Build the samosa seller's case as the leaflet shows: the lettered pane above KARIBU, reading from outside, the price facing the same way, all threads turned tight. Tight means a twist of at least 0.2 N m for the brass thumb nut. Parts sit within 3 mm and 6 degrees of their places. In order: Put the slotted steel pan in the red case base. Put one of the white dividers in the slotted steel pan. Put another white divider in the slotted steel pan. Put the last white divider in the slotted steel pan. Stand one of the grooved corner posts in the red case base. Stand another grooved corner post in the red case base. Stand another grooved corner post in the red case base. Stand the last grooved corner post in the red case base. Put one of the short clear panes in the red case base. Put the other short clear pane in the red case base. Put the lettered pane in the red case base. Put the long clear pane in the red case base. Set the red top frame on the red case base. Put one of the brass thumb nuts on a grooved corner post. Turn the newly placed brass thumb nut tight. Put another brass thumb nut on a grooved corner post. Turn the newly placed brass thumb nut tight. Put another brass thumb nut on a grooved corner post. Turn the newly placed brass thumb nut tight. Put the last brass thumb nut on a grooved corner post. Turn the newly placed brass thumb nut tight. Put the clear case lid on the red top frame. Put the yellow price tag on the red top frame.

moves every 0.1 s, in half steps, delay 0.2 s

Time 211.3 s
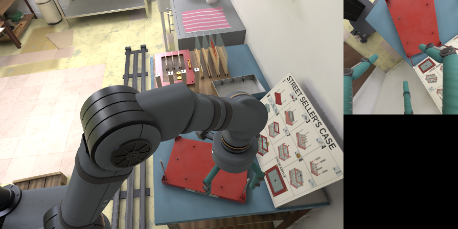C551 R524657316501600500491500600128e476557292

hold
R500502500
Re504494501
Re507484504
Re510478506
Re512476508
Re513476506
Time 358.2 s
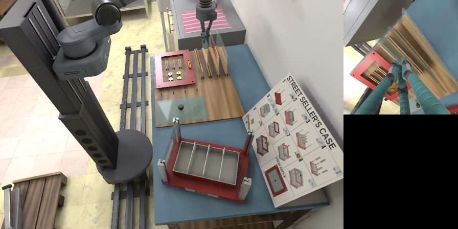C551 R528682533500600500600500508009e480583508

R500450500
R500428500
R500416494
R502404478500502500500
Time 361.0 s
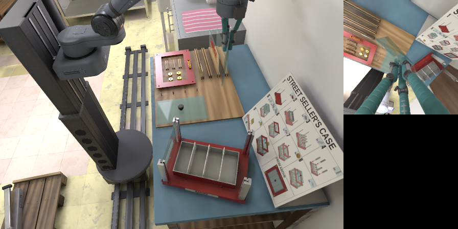C551 R539629435500600499596500472009e482559446

B500475500
B499465500
B500455500
B501448500
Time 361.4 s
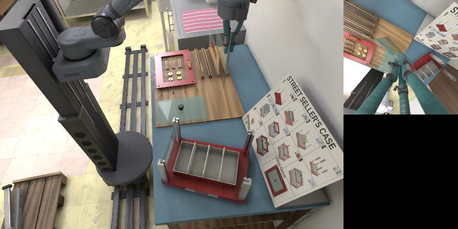C551 R540629430500600499596500472009e482559440

B500441500
B500437500
B500433501
B500432501
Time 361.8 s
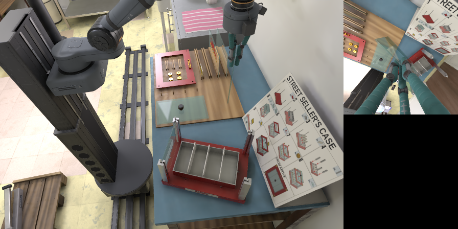C551 R542629405500600499596500472009e485559412

B501432500
B500434500
B500437500
B500442500
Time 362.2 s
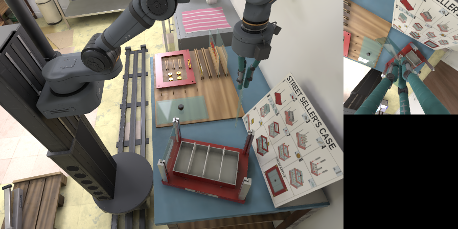C551 R544628379500600499596500472009e487559390

B500448500
B500457500
B500465500
B500475500
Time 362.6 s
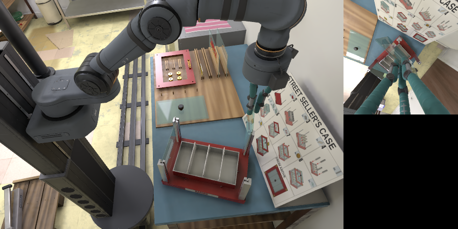C551 R546629353500600500596500473009e489559364

B500485500
hold
hold
R499516504 B500500500
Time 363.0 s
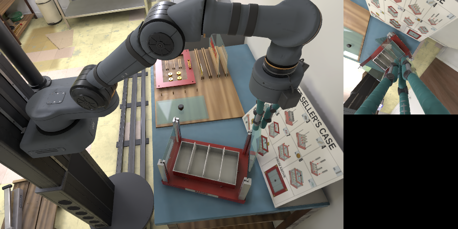C551 R547629341500600500596500473009e490559352

R500532500
R501536496
R501530498
R499516502
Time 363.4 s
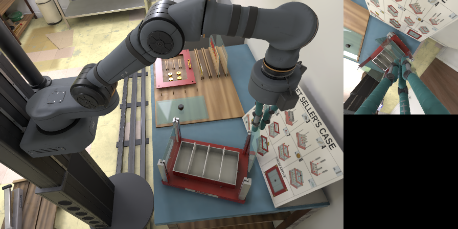C551 R547632342500600499596500473009e490559353

hold
R500498500
hold
hold
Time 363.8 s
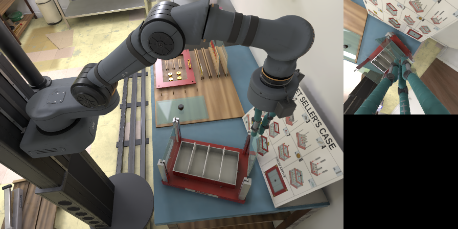C551 R547636342500600499596500473009e490560353

hold
hold
hold
R500504500497500500500
R502508501494500500500
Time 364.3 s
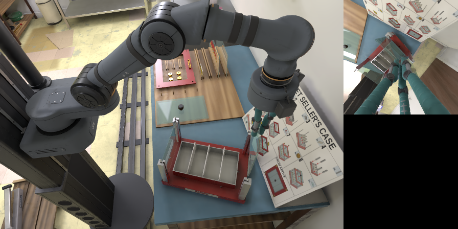C551 R547636342500600499596500473009e490560353

R502510504494500500500
R502510507494500500500
R500510503
R500512500
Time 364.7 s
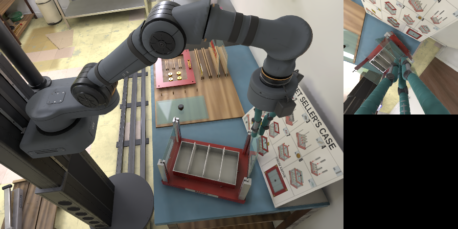C551 R548638342500600497596499473009e490560355

R498512499
R500510500
R500506503
R500504503501500498500
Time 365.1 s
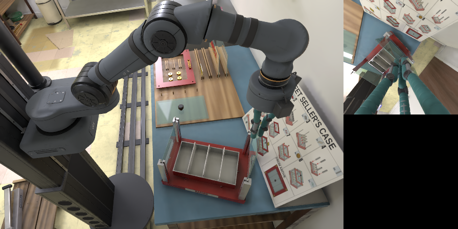C551 R548641342499600495596499473009e491561356

R500506497504500498500
R499508492507500498500
R498506493507500498500
hold
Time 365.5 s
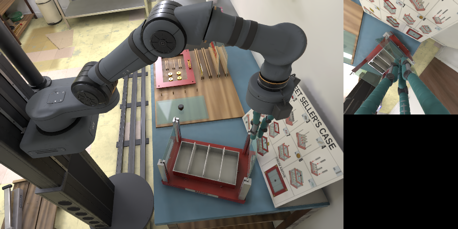C551 R548642342500600496596499473009e490560355

hold
hold
hold
hold
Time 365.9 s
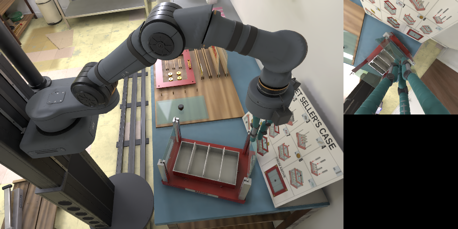C551 R548643341501600499596499473009e490560354

R500528500
R498556499
R498572499
R501576498
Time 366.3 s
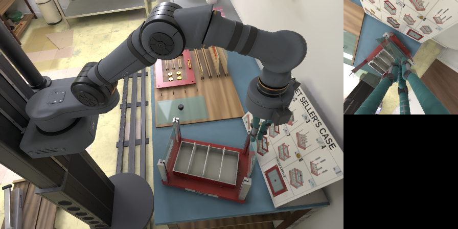C551 R548645341501600499596499473009e490561354

R501578498
R500578497
R498572499
R498562499
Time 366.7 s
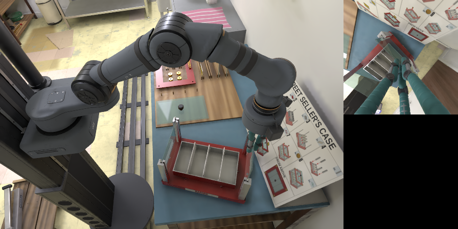C551 R548664341501600499596499473009e495569354

R500546500
R500532500
R500516500
hold
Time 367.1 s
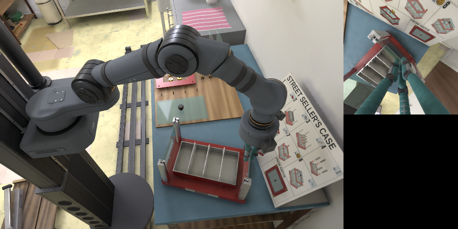C551 R548676341501600499596499473009e497574353

hold
R501502498500500500519
hold
hold
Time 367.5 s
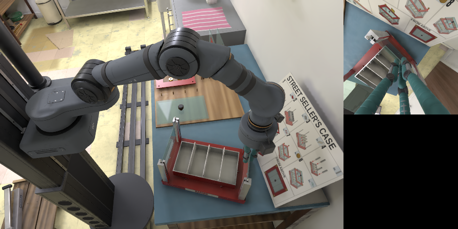C551 R548677341501600499596499473009e497574353

hold
hold
hold
hold
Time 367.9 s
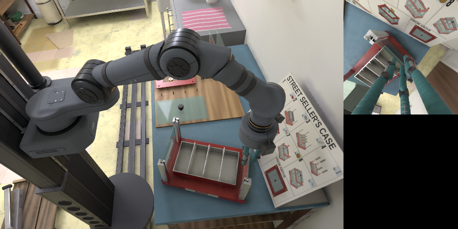C551 R548677341501600499596499473028e497575353

hold
R500472500
R500444500
R498422499
R497416503499500502510
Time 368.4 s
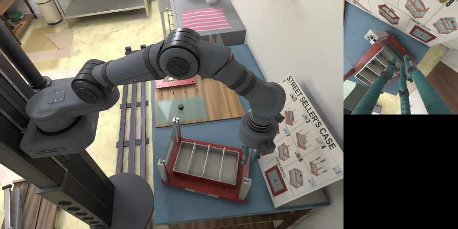C551 R548675341501600499596499473028e497573353

R501426514499498502500
R501448530499496502500
R500476552502492501500
R501496574502488501500
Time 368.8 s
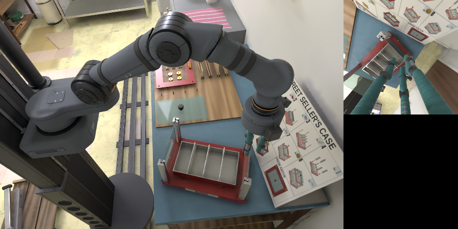C551 R548659342501600498596498473035e493565355

R501510595502486501500
R501514611499484502500
R500516618499484502500
R500516618500484500500
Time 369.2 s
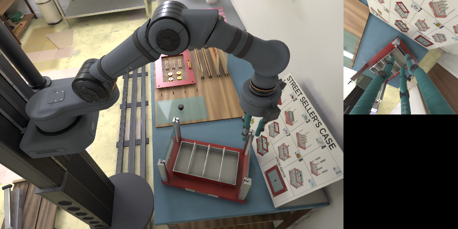C551 R548656356501600499598499481038e492563363

R501514616503482500500
R501514613503482500500
R501514613500484500500
R501516611500484500500
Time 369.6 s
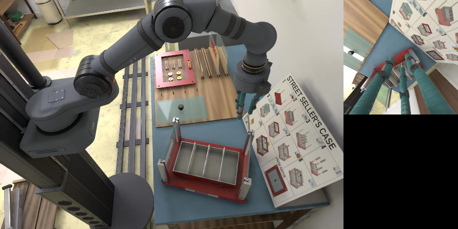C551 R548660382500600499600500493038e493566378

R501518595500486500500
R500522571503490500500
R501532543503494500500
R502538520
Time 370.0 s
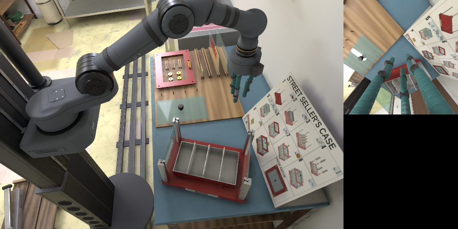C551 R548664407500600499600500506038e494574394

R502526507
hold
hold
hold
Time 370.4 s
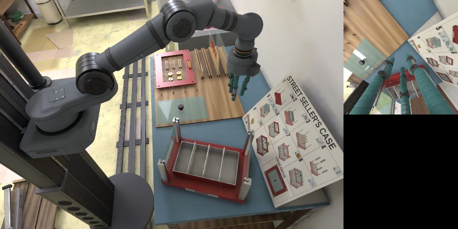C551 R549670411500600500600500508038e495578396

R500500500
B500505500
B500513500
B500523500
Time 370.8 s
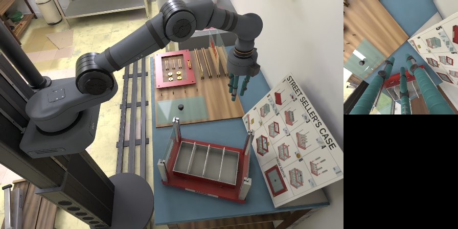C551 R548670411500600500600500507038e495577396

B500532500
B500540500
B500547501
B500554501
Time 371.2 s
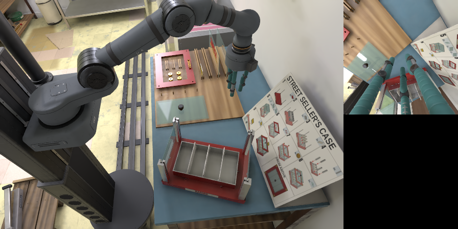C551 R548669420500600500600500507038e494577404

B500559500
B500564500
B500567501
B500569501
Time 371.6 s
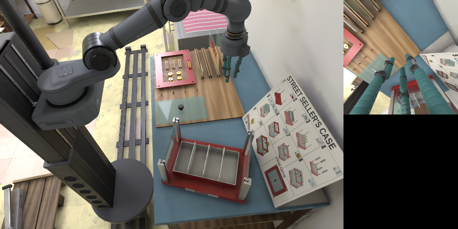C551 R546669442500600500600500508038e492577427

B500570500
B500570500
B500568500
B500564501
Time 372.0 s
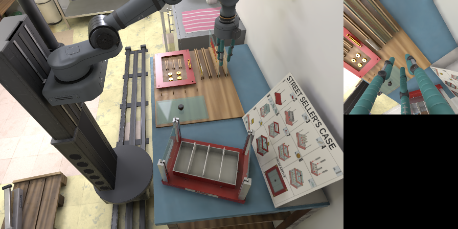C551 R543669472500600500600500508038e490577457

B500560501
B500555500
B500548500
B500541500
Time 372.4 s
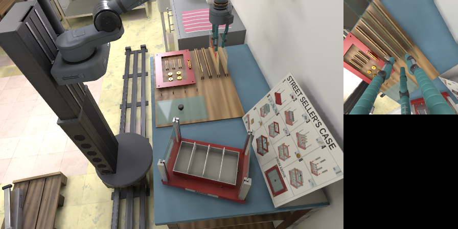C551 R540670504500600500600500508038e487577491

B500533500
B500524500
B500515501
hold
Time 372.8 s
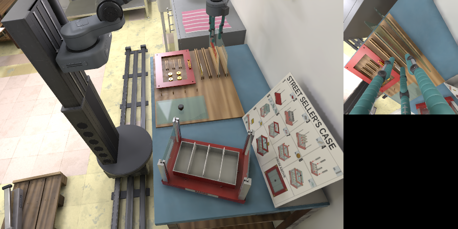C551 R539670519500600500600500508038e486577503

hold
hold
R502500488 B500501500
R503500484
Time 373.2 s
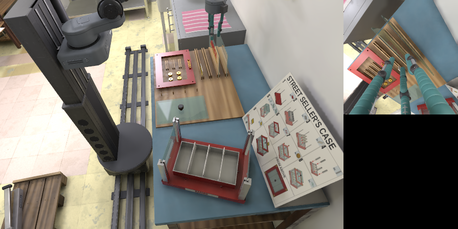C551 R539670523500600500600500508038e485577507

R503500487
hold
hold
hold
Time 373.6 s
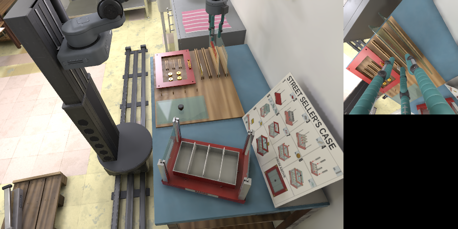C551 R539669521500600500600500508038e486577506

R499500502
hold
hold
hold
